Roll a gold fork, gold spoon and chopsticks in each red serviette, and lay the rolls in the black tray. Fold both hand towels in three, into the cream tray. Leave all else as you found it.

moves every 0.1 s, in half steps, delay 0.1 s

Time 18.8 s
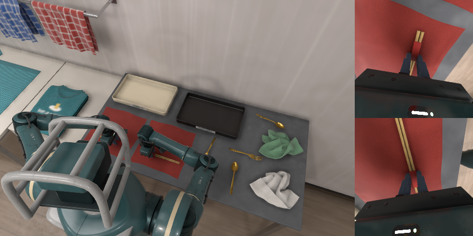C557 R455780377500600500466500406016e520729339 L406780395503599510466511407016e335700374

hold
hold
hold
hold
R500478500500496500500 L500478500
R500456500500492500500 L499456498
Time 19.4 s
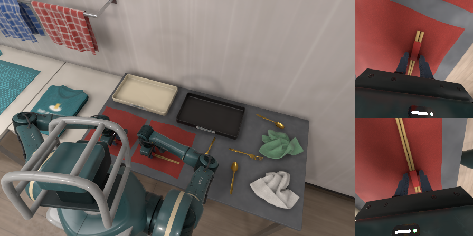C557 R455780377500600500466500406028e520729339 L406780395503599510466510407028e335700374

R500448500500488500500 L499448498
R500458500500488500500 L500456500
R504474500500486500500 L502470499
R512488497498482501500 L502482499
R521494494500480500500 L500486500498500501500
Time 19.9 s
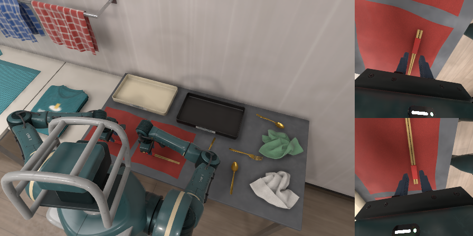C557 R456769377500600500480500402028e522724341 L407768395503599510466511407028e333696373

R531494490500478500500 L499486498
R540494487500476500500 L499488498
R550494485500472500500 L501488497498500501500
R557496482498470501500 L503490497
R565496479497470499500 L503490497498500501500
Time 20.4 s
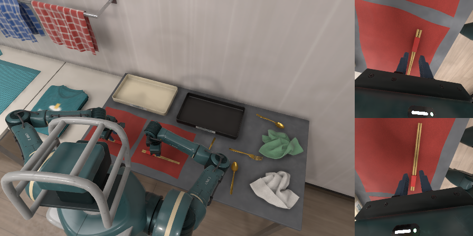C557 R466768374500600500501500400028e530722337 L407765394503600509466509406028e333696373

R573496478499468498500 L500490496496500501500
R577498476500468500500 L500490496
R582498474498466501500 L500492496498500501500
R586496473498464501500 L500492496496500501500
R586496473500466500500 L501492497
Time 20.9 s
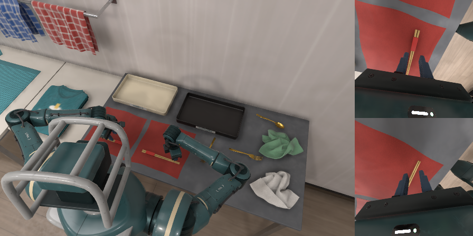C557 R487767367500600500532500405028e547718326 L407763393502600506466507406028e333695373

R590498473500466500503 L501494497498500501500
R590498471500464500500 L500494496496500501500
R592498470499464498500 L500494496
R590498471499466498500 L502494495498500501500
R592498470498466501500 L502496495498500501500
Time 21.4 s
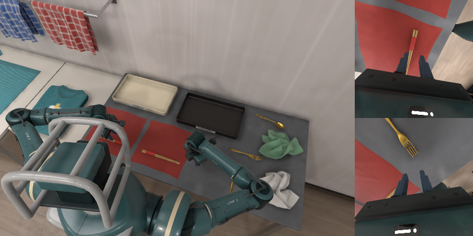C557 R512766360500600500561500421031e562711306 L407761392501600503466504406028e334694374

R588498472498466501500 L501496497496500501500
R584498473500468500500 L501496497
R578500474500468500500 L501498497498500501500
R574500475499470498500 L500498496498500501500
R568500477499472498500
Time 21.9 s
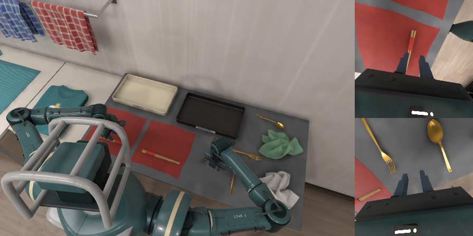C557 R535766353500600500583500444031e569704287 L407760391500600501466501406028e334694374

R563500480500476500500
R555500481500478500500 L500498500498500501500
R549500483500480500500
R542508486500482500500
R536516488500484500500
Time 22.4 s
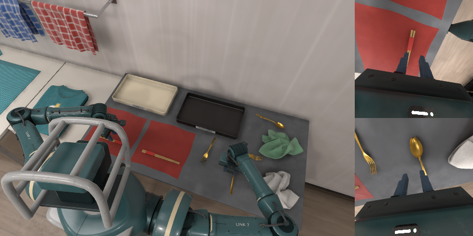C557 R552766347500600500593500464031e570699275 L407759391500600500466500406028e335694375

R530522488500486500500
R522524491499488498500
R513516495
R504504499500498500500
hold
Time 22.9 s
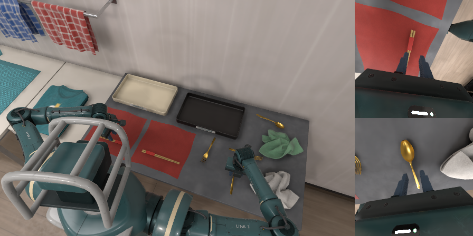C557 R557771346500600500596500472031e570699273 L407759391500600500466500406028e335694375

hold
R501508502
R501516502500498500497
R500522500
R500524500500496500500
R499524503
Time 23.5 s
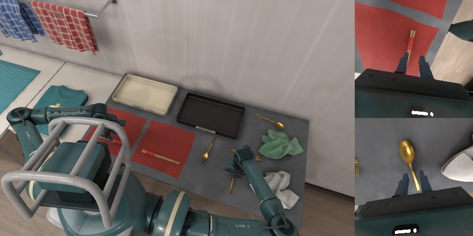C557 R557774346500600500596500473028e570700274 L407759391500600500466500406028e335694375

R499524503500498500500e500502511
R500520500500498500500
R501514502500498500497
R500508500
hold
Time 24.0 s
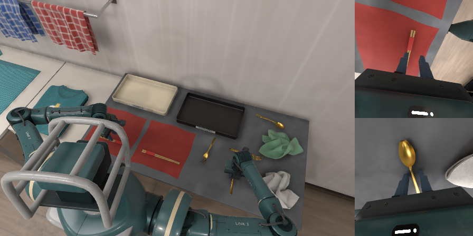C557 R557780346500600500597500476028e569701276 L407759391500600500466500406028e335694375

R500500500
hold
hold
hold
R500500500500500500492
hold
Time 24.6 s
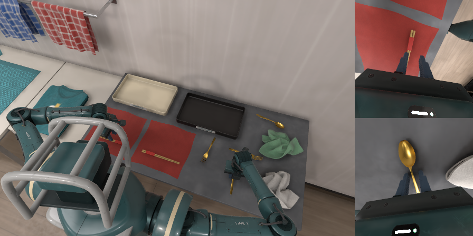C557 R557780346500600500597500476021e569701276 L407759391500600500466500406028e335694375

R500500500500500500493
hold
R500500500500500500496
hold
R500500500500500500497
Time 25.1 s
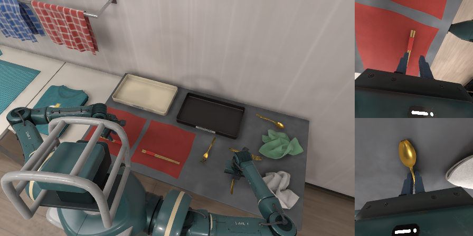C557 R557780346500600500597500476006e569701276 L407759391500600500466500406028e335694375

hold
hold
hold
R494478502500504500500
R487456505500510500500
R483450507500512500500
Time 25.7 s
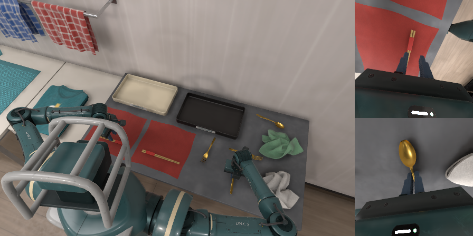C557 R556777346500600500596500474006e570701275 L407759391500600500466500406028e335694375

R480458508500512500500
R473476508500514500500
R470490512500516500500
R465498514500520500500
R455498518500522500500
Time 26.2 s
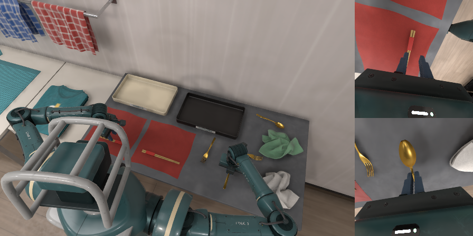C557 R548769349500600500591500458006e570701278 L407759391500600500466500406028e335694375

R449498518500524500500
R446498521500526500500
R442498523500528500500
R439500524502530499500
R432500524502530499500
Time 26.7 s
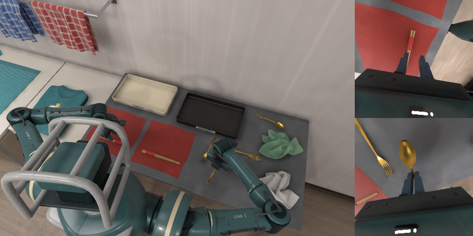C557 R534769354500600500579500439006e568704286 L407759391500600500466500406028e335694375

R429498526500532500500e486516557
R429498528500534500500
R429500528500534500500
R427500527501534502500
R427498527501536502500
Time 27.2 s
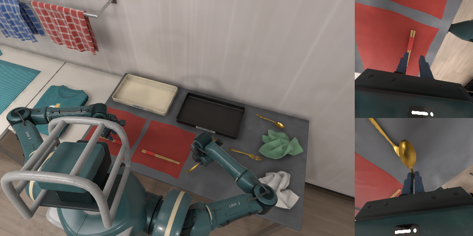C557 R515768361500600500557500418006e564710302 L407759391500600500466500406028e335694375

R427500527500536500500
R425500527502536499500
R429500526502536499500
R431500527500536500500
R435500526500534500500
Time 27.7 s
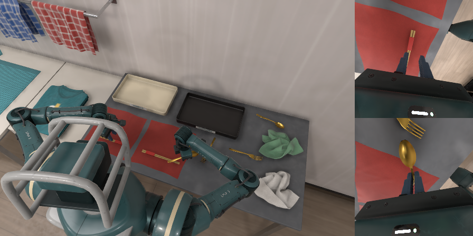C557 R495768368500600500526500403006e553717318 L407759391500600500466500406028e335694375

R436500523500534500500e456510547
R440500522503532501500
R444498522503532501500
R451500517500530500500
R456502515500528500500
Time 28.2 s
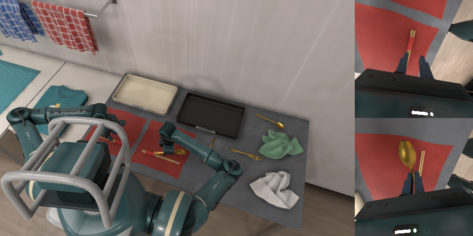C557 R478768374500600500495500400006e541720330 L407759391500600500466500406028e335694375

R461512515500528500500
R463522515500528500500
R468530511502526499500
R475530508503522501500
R487518505501512502500
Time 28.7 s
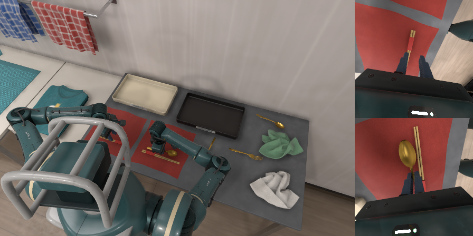C557 R468774377500600500469500405006e531725335 L407759391500600500466500406028e335694375

R496506501
hold
hold
R502508499
R500516500
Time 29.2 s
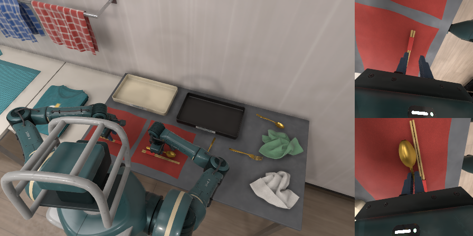C557 R467776378500600500466500406006e529726335 L407759391500600500466500406028e335694375

R500518500
R500516500
hold
R500504500
hold
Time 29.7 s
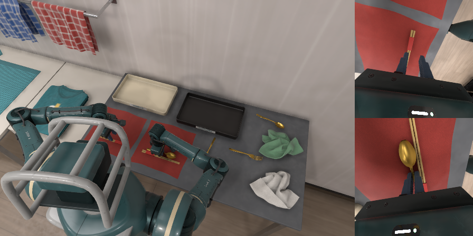C557 R467779378500600500466500406006e529728334 L407759391500600500466500406028e335694375

R500500500
R500500500499500498514
R500500500499502498509
hold
R500500500500500500500
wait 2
R500480500
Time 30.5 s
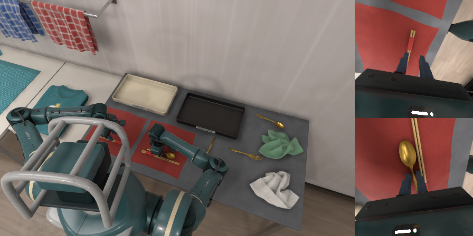C557 R467779378500600500466500406015e529728335 L407759391500600500466500406028e335694375

R500460500
R500454500
R502460499
R506474500
R513486501
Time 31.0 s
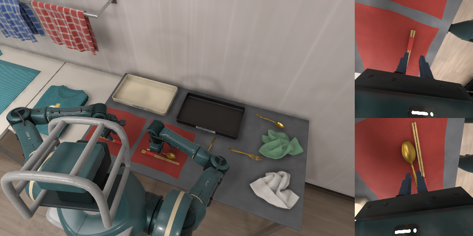C557 R467770378500600500466500406015e530724336 L407759391500600500466500406028e335694375

R524492501
R537492501500500500503
R549494500
R558494499
R568494499
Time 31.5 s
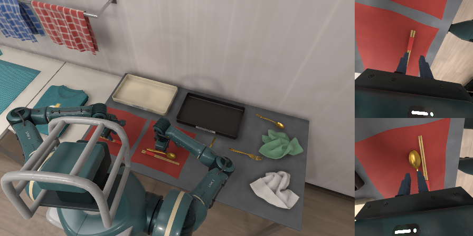C557 R476768378501600500466500406018e535723333 L407759391500600500466500406028e335694375

R577494500500500500503
R584494499
R588494500
R592496500
R597496501498500501503
